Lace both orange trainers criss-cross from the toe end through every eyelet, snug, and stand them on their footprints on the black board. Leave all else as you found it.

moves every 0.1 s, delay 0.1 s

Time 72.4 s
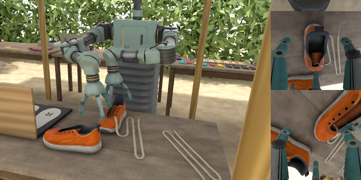C518 R459608490515599499598485491142t500418647i571541647m429540647e414547551 L477607531514599492596489527142t500582647i571459647m428459646e536539520

R503523496496501485500 L505520500496501485500
R503516499 L504514500497501492500m493494496
R504509501499500497500i508503495 L503509499m495495496
R504507501 L503507499m496496497
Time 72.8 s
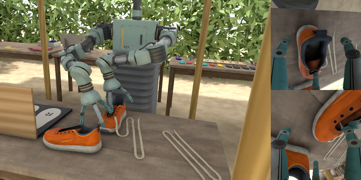C518 R460617488533594494594467491142t500418647i576543644m429540647e412556556 L479615531532594487592473527142t500582647i571459647m424456645e526540522

R504507501i506502497 L502507499m497497497
R503508501i504502498 L501508499m498498498
R504507501i503502498 L502507499m498498498e504513502
R505506501i501501499 L503506500m498498499
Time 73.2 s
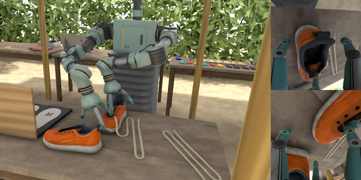C518 R460620487533594494594466491142t500418647i578543644m429540647e413558556 L480618530532594486592473527142t500582647i571459647m426457645e526542523

R506505501i500501500 L505505500m498498499
R506505501i500501500 L505505500m499499499
Ri499500501 L504504500m500500499
Ri498499501 L503502500m500501500
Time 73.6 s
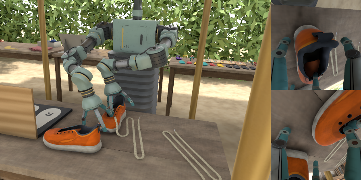C518 R462622487534594494594466491142t500418647i576543644m429540647e415559556 L481620530532594486592473527142t500582647i571459647m426456645e528545523

Ri497499501 Lm501501501
Ri496499501 Lm501502502
Lm502502502
Ri496498502 Lm503502502
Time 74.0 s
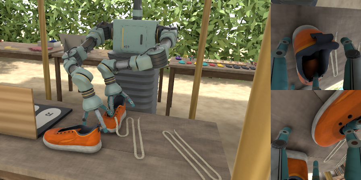C518 R462623487534594494593465491142t500418647i574543645m429540647e415559556 L481621530532594485592473527142t500582647i571459647m426456645e528545523

Lm504503502
R501499501i497498502 Lm504503502
L501500499m505503502
R501500500i497497502 L500501498m505503502
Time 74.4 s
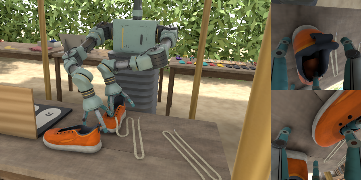C518 R462623487534594494593466491142t500418647i572542646m429540647e415559556 L481621530532594485592473527142t500582647i571459647m426457645e528545523

R501501500i496497502 L500501497m505503502
R501501500 L500501497501500500500m504503502
R501501500 L500501496
R501501500 L500502496
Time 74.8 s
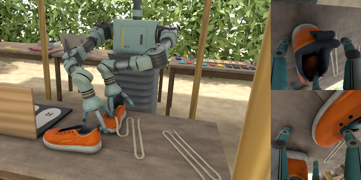C518 R462623487534594494593465491142t500418647i572542646m429540647e416560555 L481621529532594485593473527142t500582647i571459647m429459646e528546523

R501502500i496497502 L501502495m503501501
R501501501 L501502495
R501501503i495497502 L500501495m502499501
R501500504 L500501495m501498500
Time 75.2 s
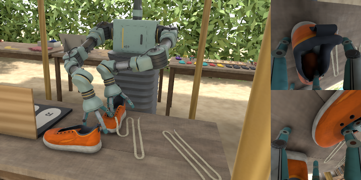C518 R463624487534594495593465491142t500418647i572542646m429540647e416560555 L481622527531594485593473527142t500582647i571459647m430462647e528546523

hold
R501500503 L501500497m500495499
R501498502500500502500 L501499499502500501500m498494499
R500496502500500504500 L500497499502500502500m497493498
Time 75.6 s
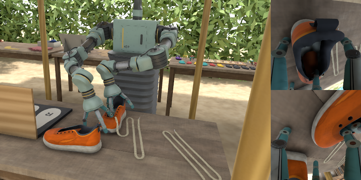C518 R463624488534594495593465491142t500418647i569541647m429540647e416560556 L480621526531594485593474527142t500582647i571459647m433464648e528547523

R499495502500500506500i499497501 L499496500503500505500m496492498
R497494503501500507500 L498496500503500506500m495491497
R497494503501500508500i500497500 L497496501503500507500m495491496
R496494503501500508500i502497500 L496496501502501508500m495490496
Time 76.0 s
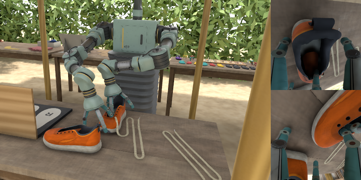C518 R462622488530595496595470490142t500418647i568541648m429540647e416558555 L480621526527595487594477527142t500582647i571459647m432463649e531547523

R496495503501499508500 L496496502502501508500m495490496
R496495504502499508500i505498499 L496496502502501508500m494490496
R497494504502499508500i506498499 L496495502502501508500m494491496
R498493504501499508500i507498498 L496494501502501508500m494492496
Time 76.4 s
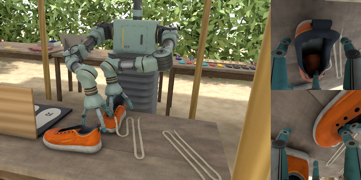C518 R460621488521598498597478490142t500418647i566540648m429540647e417555553 L479620527519598489595484526142t500582647i571459647m431460648e535548522

R498492504501499508500i509499498 L497493501502501508500m495493496
R499491504501499507500i510500497 L497492501502501507500m495493495
R500490504i511501496 L498489501m494494495
R500488504i510502495 L498488501m492495495
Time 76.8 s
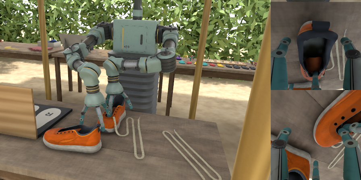C518 R459619489513599500599488489142t500418647i567538649m429540647e419552551 L478619528510599492596492526142t500582647i571459647m431457647e540549521

R501487503500500501500i511504495 L499486500500500502500
R500486503500500501500i511505495 L498486500m490495496
R501486503501499501500i511506495 L499485499m490496496
R501485504501499501500i512506494 L499484500e500494498
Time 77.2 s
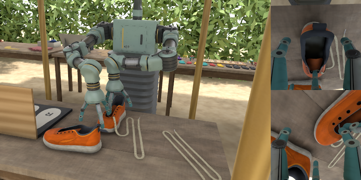C518 R458615489510599500599490489142t500418647i568537648m429540647e418550551 L477615528508599493597494525142t500582647i571459647m431457646e541547521

R500483505 L497482500
R498480506i513506494 L496479501m490496495
R497478506i513506493 L494477502m490496495
R497479506i514506493 L495479502m489495495
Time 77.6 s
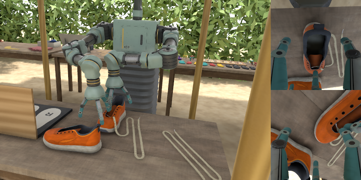C518 R458610490509600501599491489142t500418647i568539648m429540647e416547550 L476610529508599493597494525142t500582647i571459647m431459647e540544520

Ri514505493 L497486501
R501492504i514505493 Lm489494494
Lm489494494
Ri515505493
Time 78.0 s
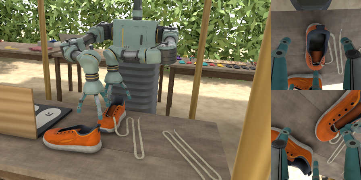C518 R456605491509600501599491489142t500418647i569541647m429540647e414544550 L475605530508599493597494525142t500582647i571459647m430460647e539540519

L500498498
R502499502i516505492 L500499499
R501503501500500499500 L502501501500501501500m488493494
R500506498500501499500 L504504503500502501500
R500509497500502499500i515504492 L505505504m489493494
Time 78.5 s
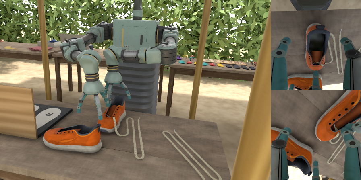C518 R456606490509600501599492489142t500418647i571541647m429540647e414544550 L475605530507599493597495525142t500582647i571459647m429460647e539540519

R500512496 L505507504499502500500
R500518498i510502495 L504511504
R501520500i506502497 L503512502m493495495
R501515502i502501499 L501509501
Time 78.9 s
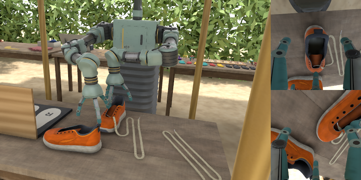C518 R456610489509600501599491487142t500418647i580544642m429540647e416547550 L477608532507600493597495522142t500582647i571459647m425457645e541542519

R502507502500500500500i499500500 Lm496498497
Ri498499501 Lm498499499
Ri497499502
Ri496499502 Lm502501501
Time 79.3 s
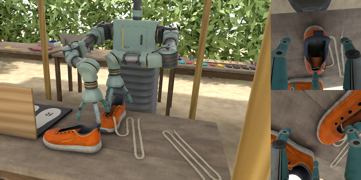C518 R456614489509600501599491487142t500418647i579543643m429540647e417549551 L477611532507599493597495522142t500582647i571459647m422455643e541544520

Ri494498503 Lm505503503
Ri494498503 Lm506504504
Lm505503503
hold
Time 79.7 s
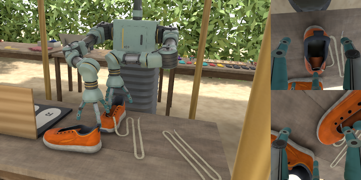C518 R456614489509600501599491487142t500418647i573542646m429540647e417549551 L477611532507599493597495522142t500582647i571459647m426457645e541544520

R500498502
hold
hold
hold
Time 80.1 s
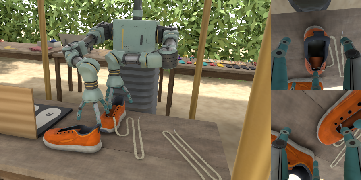C518 R456614489509600501599491487142t500418647i571541647m429540647e417549551 L477611532507599493597495522142t500582647i571459647m428459647e541544520

R501502501 L501501501
R501505501 L501503501
R501508501 L502504501
R500508501 L502504501
R500507501
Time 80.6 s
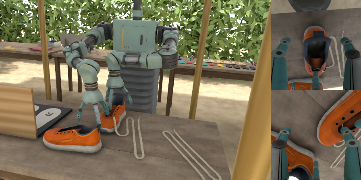C518 R456616489509600501599491487142t500418647i571541647m429540647e418550551 L477612532507599493597495522142t500582647i571459647m428459647e541545520

R500506502 L501502502
R500504502 L501501501
R500503502 L501501501
R501501502500500499500 L502501501500500499500
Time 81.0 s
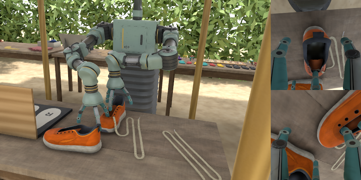C518 R456619489509600501599491487142t500418647i571541647m429540647e418552551 L478613532507599493597495522142t500582647i571459647m428459647e541546520

R503500503499500498500 L502500502499500498500
R504499504499500497500 L502500502
R504499505499500497500 L502500502499500497500
R504499504499500497500 L503501502499500497500
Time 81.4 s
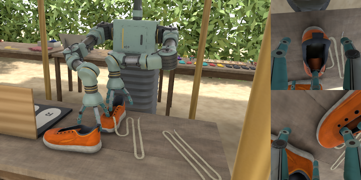C518 R456619489511599500598489487142t500418647i571540647m429540647e417553552 L478614532509599492597493522142t500582647i571459647m428459647e540546520

R504499504499500496500i500501499 L503501501499500496500
R504499503499500496500i501501499 L503501501499500496500
R504499503498500496500i501502499e497501501 L502501501499500496500
R505500502498500495500 L502502501498500495500
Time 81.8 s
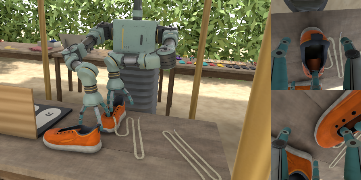C518 R458619490516599499598484487142t500418647i570540647m429540647e416554553 L479614532513599491597489522142t500582647i571459647m428459647e539545520

R504501501498501494500 L502503501498500494500
R504502500498501493500i501501499 L503504501498500493500e487501503
R504502500498501493500 L503504500498499493500e487502503
R503502500498500495500 L502504500498500494500
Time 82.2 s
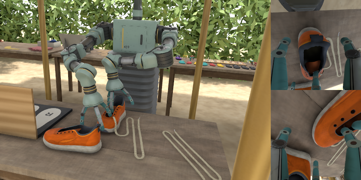C518 R459620490523597497596477487142t500418647i571541646m429540647e414555554 L480616532520597489596483523142t500582647i571459647m428459647e535544521

R503502501498500496500 L502505500498500496500
R502501500498500497500 L501505500499500497500
R502502500499500497500i500500501 L502506500499500497500
R502502500499500497500 L502506500499500497500
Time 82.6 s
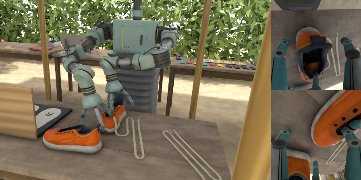C518 R460621489528596495595472488142t500418647i572542645m429540647e412557555 L480618531525596487595478523142t500582647i571459647m428459647e532544522

R502502500i499499501 L502506500499500497500
R502500501499500498500 Lm501501500
R501499501
hold
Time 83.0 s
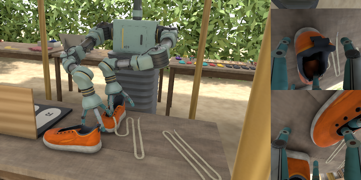C518 R460622489531595494594469488142t500418647i571541647m429540647e412558556 L480620531528595486594476523142t500582647i571459647m429459646e530545522

hold
R501500501499500499500 L502501501500500498500
R502502501499500497500 L502502500499499496500
R502503501498500495500 L502504499499499495500
R502503500499501494500 L501504499499499495500m501501501
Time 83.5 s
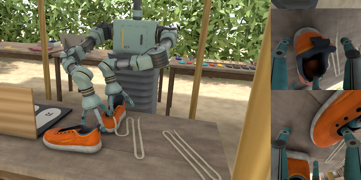C518 R461622489532595494594468488142t500418647i571541647m429540647e412559557 L481620531530594485594474523142t500582647i571459647m429458646e528545523

R502503501499500496500 L501503498
R502502502 L501502497500500498500
R502502503 L501501495
R502502503 L500501495m502500501
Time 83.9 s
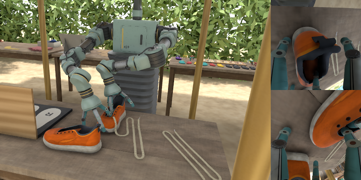C518 R461623489537593492592463488142t500418647i571541647m429540647e411561558 L481621530534593484592471525142t500582647i571459647m428460647e526545524

R502502505t500501500 L500501495
R502502506 L499501495
R502502506t500501500
Rt500501500 L500500498m501497500
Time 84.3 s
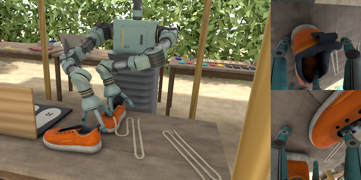C518 R461623490536593492592463489142t500417646i569541647m429540647e411561558 L480622529534593484592471525142t500582647i571459647m430461648e526545524

R501500504501501500500t500501500 L501498499501500501500m499496499
R501497504501500501500i504500499 L500496500501500502500m499495498
R500496504501500503500i505500498 L500495500502500504500m498495498
R500494503501500505500 L499495501502501505500m497494498
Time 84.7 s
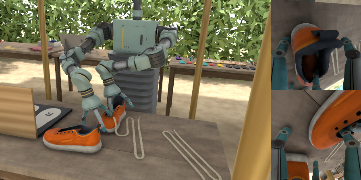C518 R461623490536593493592464488142t500418646i567541648m429540647e410561558 L480622528533593484592471525142t500582647i571459647m432462648e526545524

R499495504501500507500i507500497 L499495502503501506500m496493497
R498494504501499507500i508501497 L498496502503501507500m496492497
R498495504502499507500i508501497 L497496502503501507500
R498495504502499507500i509501497 L497496501502501507500m496492497
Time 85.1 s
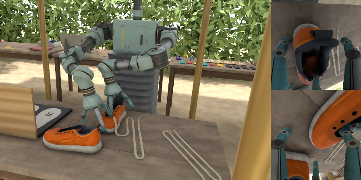C518 R461622491530595494594469487142t500419646i567540648m429540647e411559557 L480620529527595486594476524142t500582647i571459647m431462648e530546523

R498494504502500507500i510502497 L497495501502501507500m495492496
R498494504502499507500i510502496 L497494501502501507500
R499493504502499507500i510502496 L497494501502501507500m494491496e514509500
R499493504502499507500i511502495 L497494501502501507500m493491496
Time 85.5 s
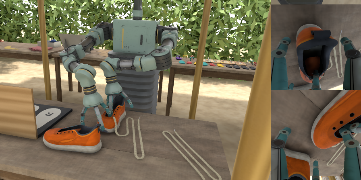C518 R459620491523597496596477486142t500419646i568540648m429540647e412556555 L479619529520597488596483523142t500582647i571459647m432461648e534547522

R500493504502499507500i511503495 L498494501502500507500
R499493504502499507500 L498494500502500507500m492491495
R500491504502499506500i512504494 L498492500501501506500
R500489504i512505494 L498490500501501504500m492492495
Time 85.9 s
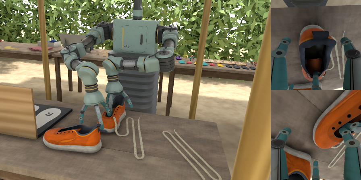C518 R458618492515599499598485487142t500419646i569539648m429540647e414553553 L478618530513599491597490523142t500582647i571459647m431459647e538549522

R501488504501499503500i513505494 L498488500501501503500m491493495
R501487504i513506494 L498486500
R501487504501500502500i513507493 L498486499500500502500m490493494
R501486504i513507493 L498485499500500502500m490494494
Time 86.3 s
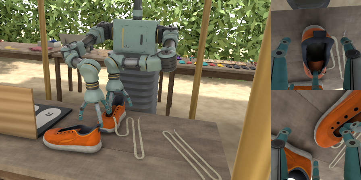C518 R457615492511599500599489487142t500419646i569539648m429540647e414550552 L477615531509599493597493522142t500582647i571459647m431458647e540548521

R501484505i513507493 L497483500m489494494
R499481506i514507493 L496480501m488493494
R498478507i514508493 L495478502
R497479507 L495478502m489492494
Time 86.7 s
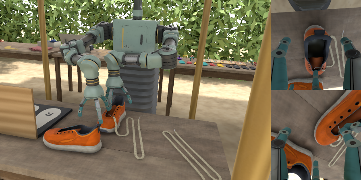C518 R457611492510600500599490486142t500419646i570539647m429540647e413547552 L476611531507600493597494522142t500582647i571459647m431460647e540544520

R499484506500499500500i514507492 L496484501m488492493
L498490500
Ri515507491 Lm488491493
hold
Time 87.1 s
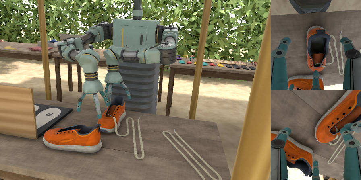C518 R455605493509600500599491486142t500419646i569541647m429540647e410544552 L475606532507599493597494523142t500582647i571459647m430460647e538540519

Lm488491493
Ri516507492
R503501500501499500500i516507491 L501499498
R503503496501499501500 L502500499499500502500
R503505493i516506491 L503501500m489491492
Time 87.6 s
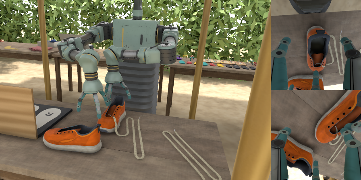C518 R455605493509600500599491486142t500419646i570541647m429540647e411544552 L475605532507600493597494523142t500582647i571459647m429460647e538539519

R503506493501499502500 L504502500500500502500
R503510495501500502500i511505494 L503506500500501502500
R503514498501500503500i508504496 L502510499500501503500e509519503
R503518501i505503497 L501514499500501503500m493494496
